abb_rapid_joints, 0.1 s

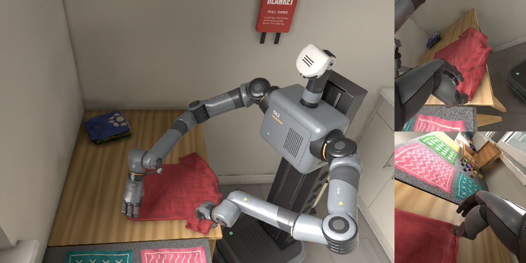R joints 51 39 -49 69 75 -51 -21, 702 -154 77, 0 1 -100, 67 74 0, 34, tips 17 22 123, 26 72 125, 6 72 124, -15 72 121. L joints 66 58 -85 114 92 -37 -28, 465 31 76, -2 0 -100, -1 100 0, 34, tips 17 -21 123, 26 -72 125, 6 -72 125, -15 -72 121. Torso joints 636. Base. Camera 947 577 1156, -43 -63 -65, -86 51 8
T_ROB_R: MoveAbsJ [50.6,39.0,-49.0,69.0,75.3,-51.2,-21.0], vmax, fine, tool0;
T_ROB_R: g_MoveTo 33.8;
T_ROB_R: Set_thumb [17.1,21.7,123.3];
T_ROB_R: Set_index [25.8,71.9,124.6];
T_ROB_R: Set_middle [5.6,72.1,124.4];
T_ROB_R: Set_ring [-14.8,71.9,120.9];
T_ROB_L: MoveAbsJ [65.7,57.9,-85.3,114.4,92.0,-36.8,-28.1], vmax, fine, tool0;
T_ROB_L: g_MoveTo 33.8;
T_ROB_L: Set_thumb [17.2,-21.5,123.5];
T_ROB_L: Set_index [25.8,-71.7,124.6];
T_ROB_L: Set_middle [5.6,-71.8,124.7];
T_ROB_L: Set_ring [-14.8,-72.0,120.8];
Set_torso [636.2];
Set_base [0.0,0.0,0.0];

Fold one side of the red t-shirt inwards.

T_ROB_R: MoveAbsJ [50.4,39.3,-49.1,69.6,74.8,-51.0,-20.0], vmax, fine, tool0;
T_ROB_R: g_MoveTo 34.0;
T_ROB_R: Set_thumb [16.9,21.1,123.5];
T_ROB_R: Set_index [26.3,72.4,124.6];
T_ROB_R: Set_ring [-14.3,72.0,120.8];
T_ROB_L: MoveAbsJ [65.6,57.5,-85.1,114.0,92.7,-37.1,-29.0], vmax, fine, tool0;
T_ROB_L: Set_thumb [17.0,-20.9,124.2];
T_ROB_L: Set_index [26.2,-72.3,124.7];
T_ROB_L: Set_middle [5.6,-71.9,124.8];
T_ROB_L: Set_ring [-15.3,-72.3,120.7];
Set_base [0.0,0.0,-0.2];
